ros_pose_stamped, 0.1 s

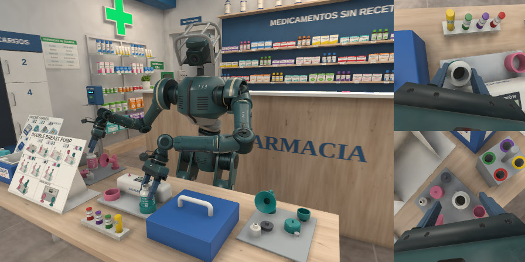R 357 -534 132, 37 -24 -90, -54 -84 0, 90. L 553 46 86, 45 -16 -88, -33 -94 0, 50. Base. Camera 1165 629 522, -84 -49 -23, -50 87 -2
right_pose: {position: {x: 0.3575, y: -0.5342, z: 0.1323}, orientation: {x: 0.934, y: -0.277, z: 0.218, w: 0.063}}
right_gripper: {position: 0.0900}
left_pose: {position: {x: 0.5525, y: 0.0457, z: 0.0865}, orientation: {x: 0.955, y: -0.165, z: 0.243, w: 0.042}}
left_gripper: {position: 0.0504}
base: {forward: 0.0000, left: 0.0000, turn_left: 0.000}

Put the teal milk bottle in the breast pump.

right_pose: {position: {x: 0.3575, y: -0.5342, z: 0.1322}, orientation: {x: 0.934, y: -0.277, z: 0.218, w: 0.063}}
left_pose: {position: {x: 0.5513, y: 0.0464, z: 0.0817}, orientation: {x: 0.956, y: -0.164, z: 0.241, w: 0.041}}
left_gripper: {position: 0.0405}
base: {forward: -0.0002, left: 0.0001, turn_left: 0.000}
